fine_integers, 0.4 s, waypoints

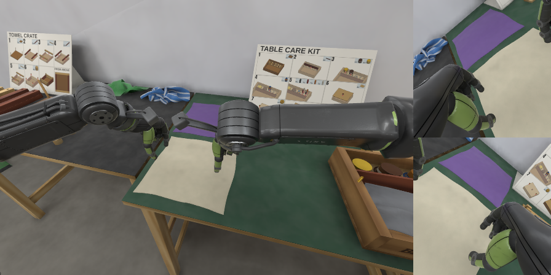R 449 67 61, -1 10 -99, 100 7 -1, 29, tips 15 16 124, 15 77 126, 6 44 75, -10 40 66, -22 39 60. L 453 242 62, -2 -11 -99, -99 14 1, 29, tips 15 -16 124, 15 -77 126, 7 -44 74, -10 -40 66, -21 -39 59. Base. Camera 105 21 417, 76 17 -63, 22 -97 0
44871,6657,6097,-20873,-22405,-981,2914,1496,1627,12419,1526,7723,12562,597,4359,7460,-979,4050,6630,-2159,3885,5997,45305,24247,6194,19975,-23104,1017,2910,1499,-1634,12449,1516,-7703,12581,664,-4384,7436,-960,-4021,6631,-2125,-3911,5949,0,0,0

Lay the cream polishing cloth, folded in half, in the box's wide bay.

45669,6540,1514,-21207,-22171,-1069,2942,1507,1623,12420,1519,7688,12559,593,4376,7449,-980,4050,6639,-2110,3891,5961,46378,24722,1561,20731,-22426,1041,2929,1485,-1582,12426,1518,-7722,12583,663,-4385,7447,-962,-4022,6644,-2084,-3916,5888,-3,-21,-2
